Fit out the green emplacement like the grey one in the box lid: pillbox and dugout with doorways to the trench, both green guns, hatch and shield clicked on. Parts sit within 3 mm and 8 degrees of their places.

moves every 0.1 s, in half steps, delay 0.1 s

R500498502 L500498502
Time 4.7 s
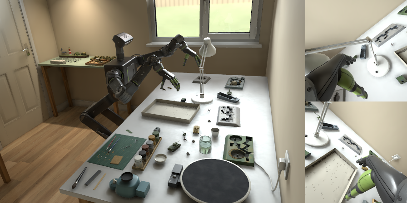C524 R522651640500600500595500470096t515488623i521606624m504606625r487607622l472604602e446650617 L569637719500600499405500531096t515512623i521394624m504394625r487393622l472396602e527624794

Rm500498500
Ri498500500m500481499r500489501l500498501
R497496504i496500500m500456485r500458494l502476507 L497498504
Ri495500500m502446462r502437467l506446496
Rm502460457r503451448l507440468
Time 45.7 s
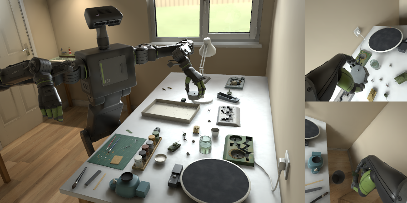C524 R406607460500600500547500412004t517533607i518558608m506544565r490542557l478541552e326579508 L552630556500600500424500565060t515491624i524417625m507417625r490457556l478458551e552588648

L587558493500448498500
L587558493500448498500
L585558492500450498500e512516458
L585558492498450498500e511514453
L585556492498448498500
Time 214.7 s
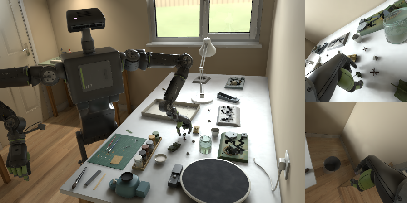C524 R362666453500600500527500404012t515528624i515566625m507543574r490540566l478539559e298578509 L537700570500600500405500470028t515483624i515424625m506457575r490460566l479461560e543601610

L500498500t500496500i500503500
Lt500494500i500505500
hold
Lt500496500i500505500
Lt500496500i500505500
Lt500496500i500505500
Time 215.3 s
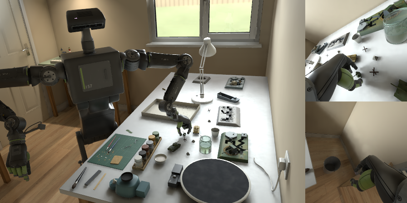C524 R362666453500600500527500404012t515528624i515566625m507543574r490540566l478539559e298578509 L537700570500600500405500470019t515477624i515430625m507457575r490460566l479461560e543601610

Lt500496500i500505500
Lt500496500i500505500
Lt500496500i500505500
Lt500496500i500505500
Lt500496500i501505500
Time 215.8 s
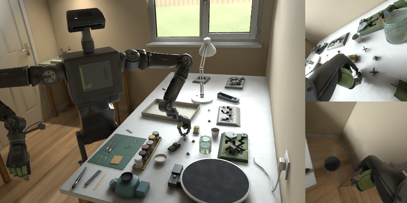C524 R362666453500600500527500404012t515528624i515566625m507543574r490540566l478539559e298578509 L537699570500600500405500470009t515470624i515438625m507457575r490460566l479461560e543601610

Lt500496500i501505500
Lt500497499i500503499m500500499
Lt501493498i501507498m500500497r500500497l500500498
Lt501492497i501508497l501500497
L500492500t500491498i501509498m500500497r500500497
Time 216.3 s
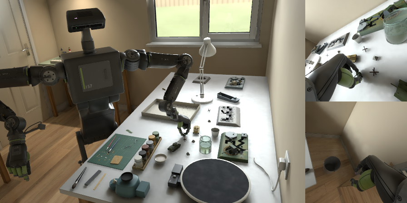C524 R362666453500600500527500404012t515528624i515566625m507543574r490540566l478539559e298578509 L537699570500600500405500470006t515469624i516440626m507456573r490460565l479461558e543601610

L500482500m500500497r500500497l501499497
L500478502t501491498m500500497r500500497
L500478502i501508497m500500497r500500497l500500498
L500476500m500500497r500500497l500500498
L500474500
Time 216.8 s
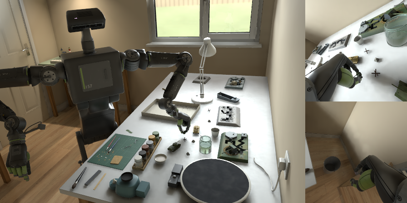C524 R362666453500600500527500404012t515528624i515566625m507543574r490540566l478539559e298578509 L538695570500600500405500470005t515469624i516441626m507456568r490460560l479460554e543599612

L500468500m500500497r500499498l500499498
L500460502
L500470502
Lt502491498i501507498m500499498r499499499l500499499
L500498500
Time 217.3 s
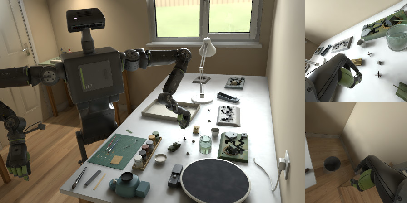C524 R362666453500600500527500404012t515528624i515566625m507543574r490540566l478539559e298578509 L537687570500600500405500470005t515469624i516441625m507456565r490459558l479459552e542595617

hold
L500498500r500499499
L500480500
L502456500
L511436494
